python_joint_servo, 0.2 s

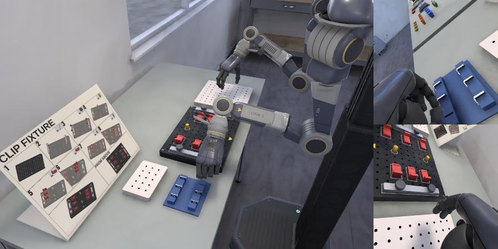R joints 16 6 3 106 35 -97 -62, 408 -204 98, 0 0 -100, 62 79 0, 80, tips 15 -1 124, 24 94 125, 6 94 125, -10 40 66, -21 39 59. L joints 46 -4 -43 99 -46 -92 83, 359 353 39, 0 12 -99, 0 -99 -12, 0, tips 18 -38 106, 19 -52 108, 6 -43 68, -10 -41 61, -22 -41 56. Torso joints 724. Base. Camera 196 962 709, 28 -76 -59, -94 -35 1
right.servo_j([0.278, 0.113, 0.057, 1.843, 0.607, -1.694, -1.083])
right.gripper.move(0.080)
right.move_thumb(0.015, -0.001, 0.124)
right.move_index(0.024, 0.094, 0.125)
right.move_middle(0.006, 0.094, 0.125)
right.move_ring(-0.010, 0.040, 0.066)
right.move_little(-0.021, 0.039, 0.059)
left.servo_j([0.805, -0.063, -0.745, 1.733, -0.810, -1.606, 1.444])
left.gripper.move(0.000)
left.move_thumb(0.018, -0.038, 0.106)
left.move_index(0.019, -0.052, 0.108)
left.move_middle(0.006, -0.043, 0.068)
left.move_ring(-0.010, -0.041, 0.061)
left.move_little(-0.022, -0.041, 0.056)
torso.move(0.724)
base.move(0.000, 0.000, 0.000)

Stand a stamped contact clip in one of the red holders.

right.servo_j([0.278, 0.115, 0.057, 1.841, 0.607, -1.694, -1.083])
right.move_ring(-0.010, 0.040, 0.065)
left.servo_j([0.720, 0.056, -0.822, 1.737, -0.757, -1.792, 1.512])
left.move_thumb(0.018, -0.041, 0.105)
left.move_index(0.019, -0.050, 0.107)
left.move_middle(0.006, -0.043, 0.069)
left.move_ring(-0.010, -0.042, 0.060)
left.move_little(-0.021, -0.041, 0.055)
